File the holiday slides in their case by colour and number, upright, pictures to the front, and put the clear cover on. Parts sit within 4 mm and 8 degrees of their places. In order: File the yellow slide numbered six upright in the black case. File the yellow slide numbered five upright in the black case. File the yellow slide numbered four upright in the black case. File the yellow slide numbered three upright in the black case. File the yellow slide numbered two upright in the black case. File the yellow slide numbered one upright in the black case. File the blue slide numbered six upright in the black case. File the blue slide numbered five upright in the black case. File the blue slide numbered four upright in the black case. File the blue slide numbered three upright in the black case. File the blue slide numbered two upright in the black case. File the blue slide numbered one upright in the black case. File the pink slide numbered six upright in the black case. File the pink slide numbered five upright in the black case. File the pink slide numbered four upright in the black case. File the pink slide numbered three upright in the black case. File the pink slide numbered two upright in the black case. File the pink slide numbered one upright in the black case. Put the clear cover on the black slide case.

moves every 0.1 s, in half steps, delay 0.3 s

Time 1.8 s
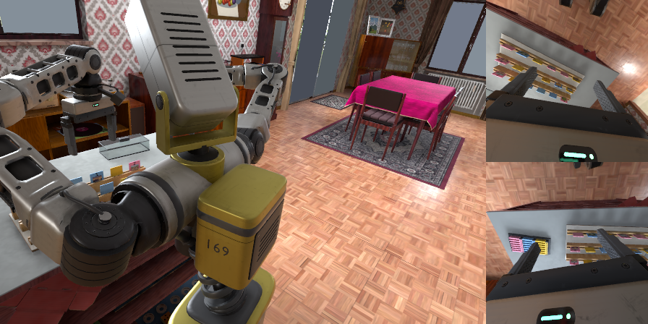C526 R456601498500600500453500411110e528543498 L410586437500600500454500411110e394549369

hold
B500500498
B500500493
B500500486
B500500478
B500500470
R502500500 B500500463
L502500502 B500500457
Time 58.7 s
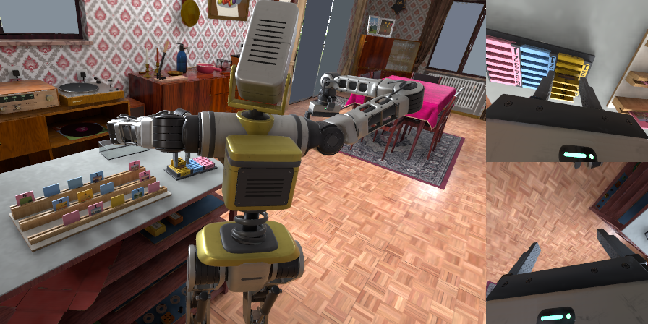C526 R588601542500600500402500482110e632543485 L448655553500600500425500434047e409597492

hold
hold
L500500500500500500510
L500500500500500500506
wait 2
L500496500
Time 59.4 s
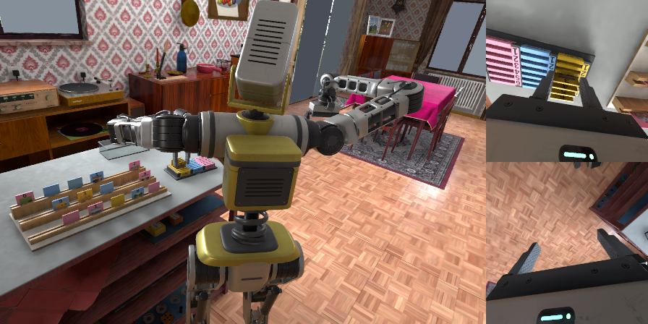C526 R588601542500600500402500482110e632543485 L448655553500600500425500434057e409597492

L500486500
L497470496
L491454483
L478448463
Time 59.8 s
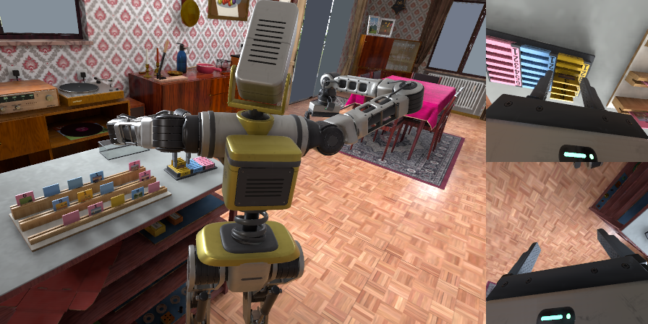C526 R588601542500600500402500482110e632543485 L448655553500600500425500434053e409596492

L462460433500498500500
L451474412500496500509
L445488401498496500500
L445494401498496498500
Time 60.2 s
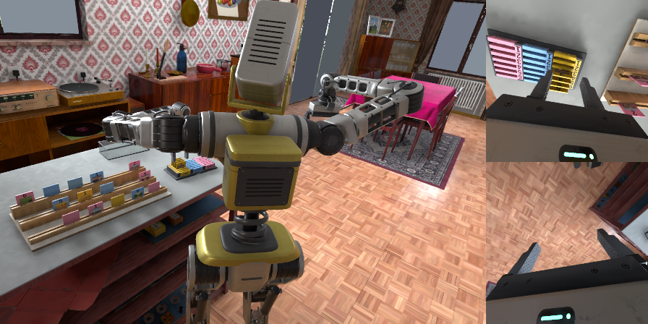C526 R588601542500600500402500482110e632543485 L447648550500600500425500434053e405593490

L445498401498496500500
L445500399498496500500
L445502401500496500500
L445500401500496500500
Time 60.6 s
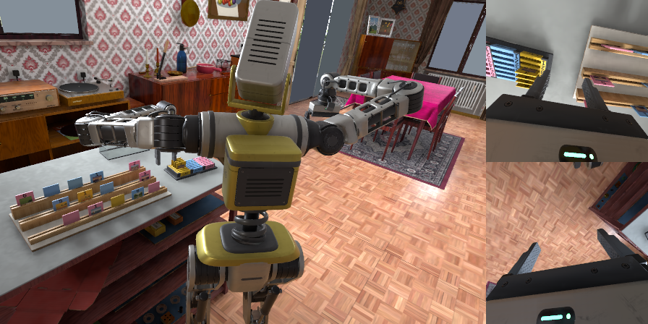C526 R588601542500600500402500482110e632543485 L436642531500600500427500432062e392590471

L445500401498496498500
L445500401498496498500
L445504401500496500500
L448508405500496500500e527434393
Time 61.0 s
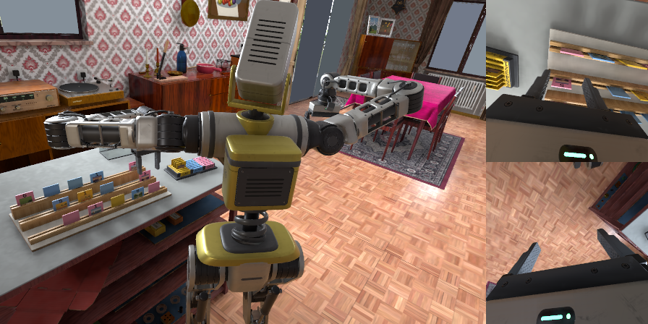C526 R588601542500600500402500482110e632543485 L423642507500600501429500429062e385582446

L453516414498496500500e532450413
L462522433e527464437
L478526461e513478476
L490522487e502494498
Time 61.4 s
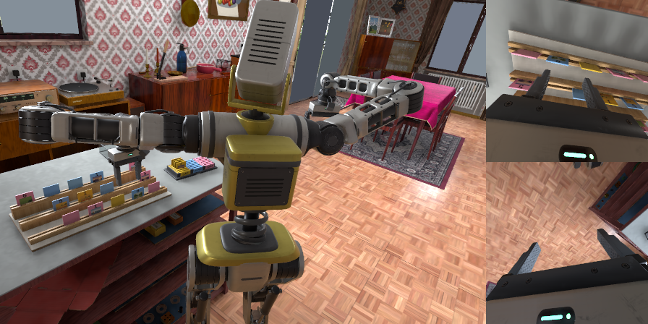C526 R588601542500600500402500482110e632543485 L411643486500600500431500427062e388567421

L498516498
L500506502
hold
hold
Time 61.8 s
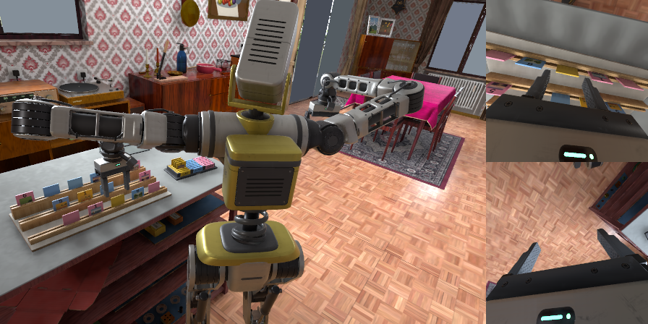C526 R588601542500600500402500482110e632543485 L406648477500600500432500427062e391562414

L498514502
L498528502500500502500
L498532502
L500528500
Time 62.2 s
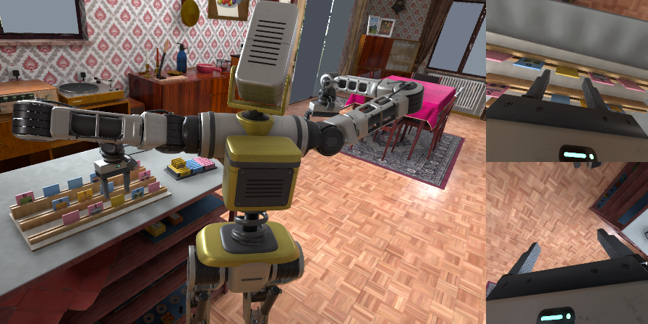C526 R588601542500600500402500482110e632543485 L406649477500600500432500427062e391562414

L500516500
L500506500
hold
L500500500500500500482
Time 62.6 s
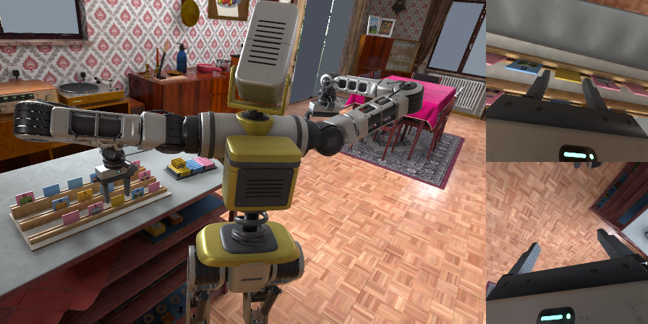C526 R588601542500600500402500482110e632543485 L405655477499600500432499427062e389564417

hold
hold
hold
L500500500500500500495
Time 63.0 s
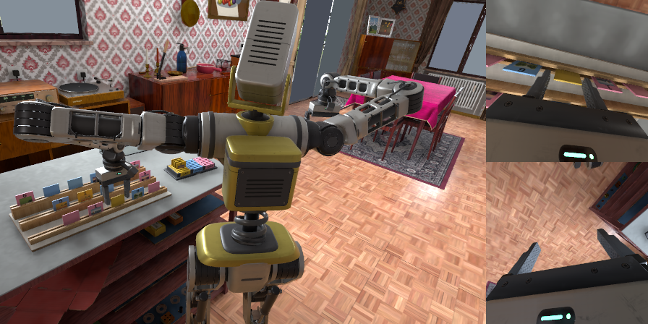C526 R588601542500600500402500482110e632543485 L405656477499600500432499427061e389564417

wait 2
L500484500
L500464500
L503444504500502500500
L507434509500506500500
L513440520500518498500
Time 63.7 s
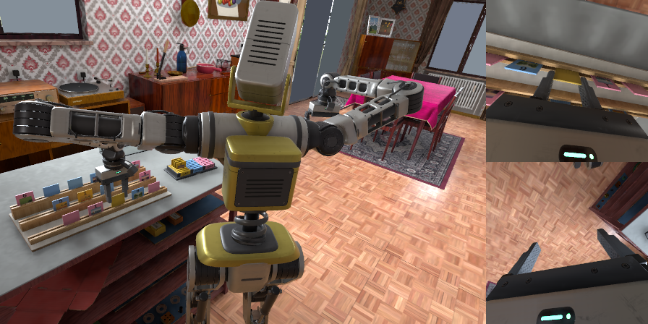C526 R587601542500600500402500482110e632543485 L405653478499600500432499427047e389564417

L518454530500530498500
L519472532500538498500
L518482530500540500500
L516488530502538500500
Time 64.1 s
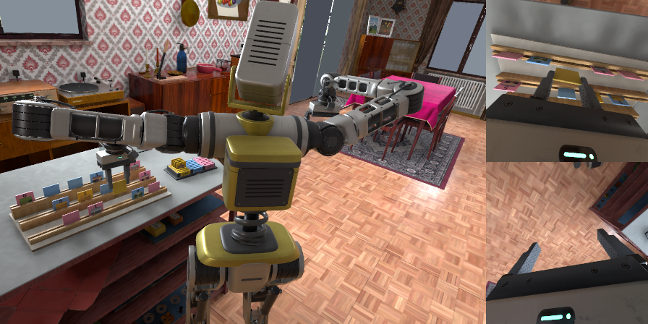C526 R588601542500600500402500482110e632543485 L407641481500600500425500433047e391562414

L518490528502538498500
L518492528500538498500
L518494530500538498500
L516496530500538498500
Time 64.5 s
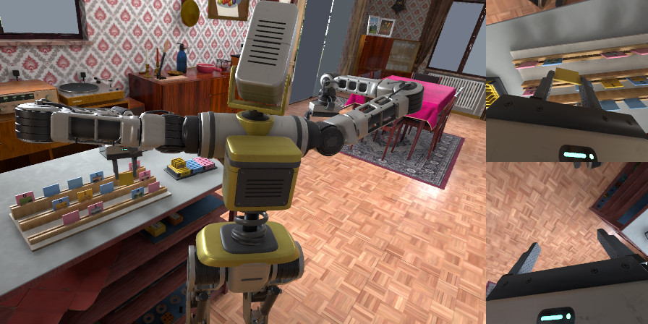C526 R588601542500600500402500482110e632543485 L411637487500600501409501457047e388566419

L518498528500538498500
L518498528502538498500
L518498528502538498500
L518498530500538500500
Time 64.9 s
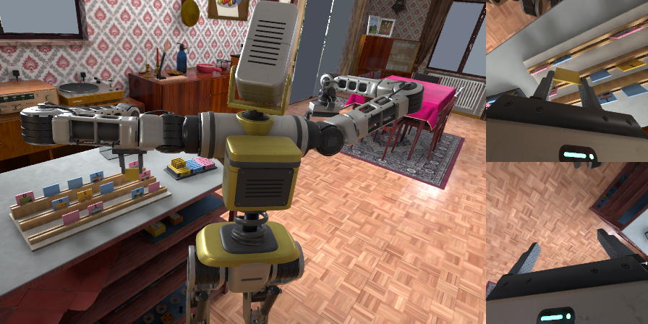C526 R588601542500600500402500482110e632543485 L415635493502600500401502485047e386570427

L518498530500538500500
L518500528500538498500
L518500528500538498500e498514539
L516500528500538498500
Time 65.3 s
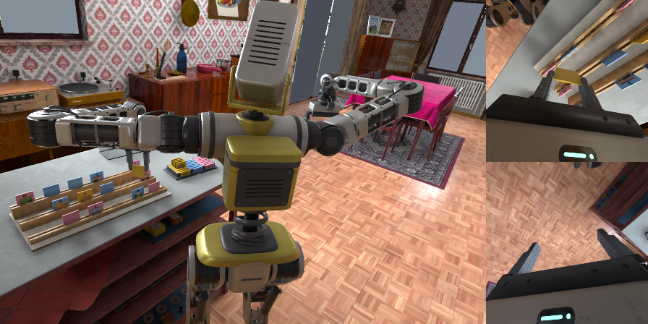C526 R588601542500600500402500482110e632543485 L419635499503600499401503514047e385575434

L516500530500538500500
L518502528500538500500
L518500528500538498500
L518498528500538498500
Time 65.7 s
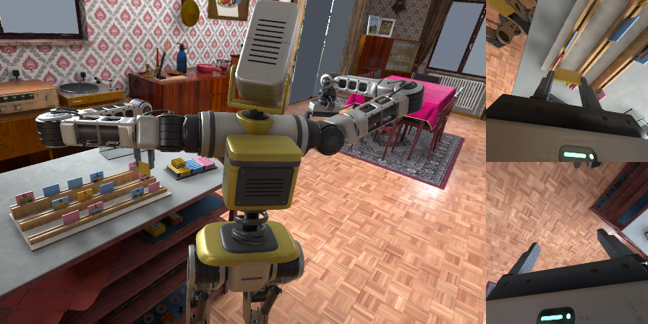C526 R588601542500600500402500482110e632543485 L423635505504600498409505541047e384579443

L518498528500538498500
L518500528500538500500
L518502528498538500500
L516500528498538498500
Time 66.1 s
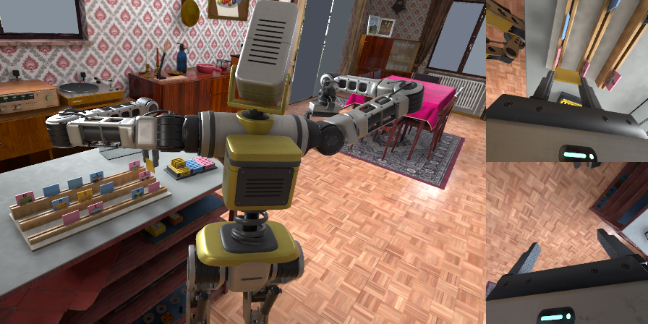C526 R588601542500600500402500482110e632543485 L427635511504600497425505566047e385583452

L516500530500538498500
L516500528500538500500
L518500528498538500500e514502542
L518500528498538500500
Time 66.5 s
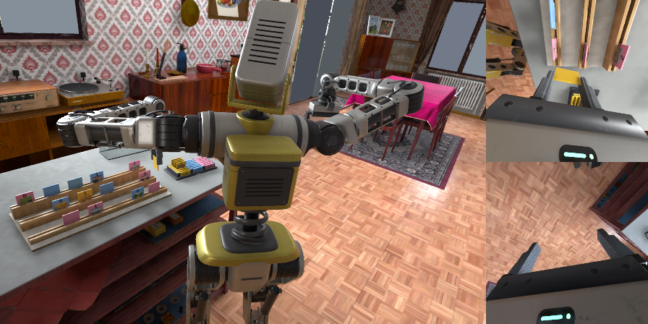C526 R588601542500600500402500482110e632543485 L431635517504600494447507584047e388586460

L518500528500540500500
L516500528500540498500
L516500528498538498500
L516500528498538500500
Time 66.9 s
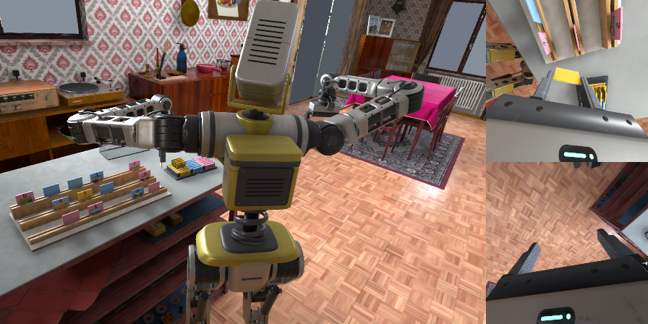C526 R588601542500600500402500482110e632543485 L435635523502600492473508596047e390587469

L516500530500538500500
L518500530500538500500
L518502528498538500500
L516502528498538502500
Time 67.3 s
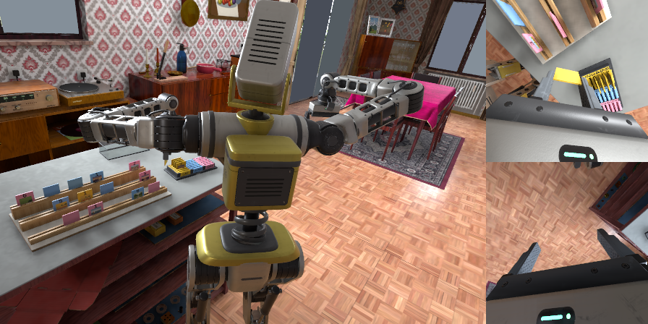C526 R588601542500600500402500482110e632543485 L438635529500600491502509600047e394588477

L516502528500538500500
L516504528500538500500
L516506528500538500500
L516506530498538502500
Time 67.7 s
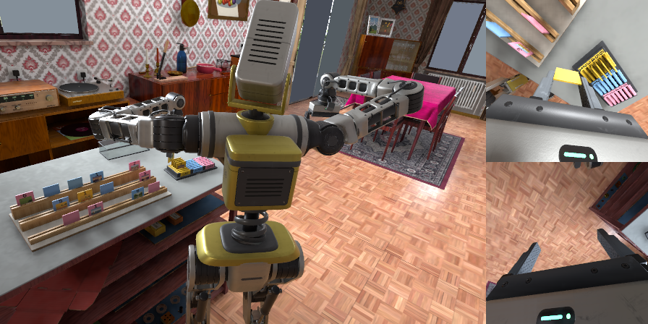C526 R588601542500600500402500482110e632543485 L442635536497599490530510595047e399589484

L516506530498538502500
L519512534500538500500
L522518537500536500500
L521532535500528500500
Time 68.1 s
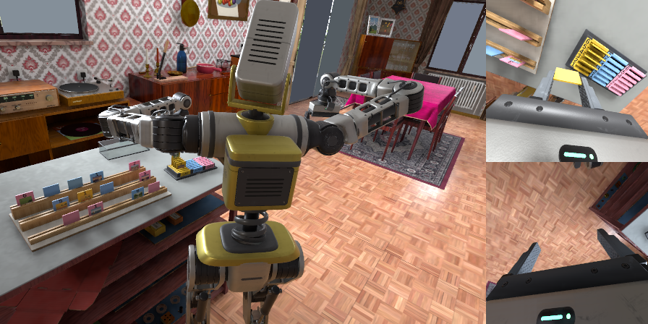C526 R588601542500600500402500482110e632543485 L445636541494599490553511584047e404589490

L518544530500516500500
L509544517500506500500
L503536506500502500500
L500528500
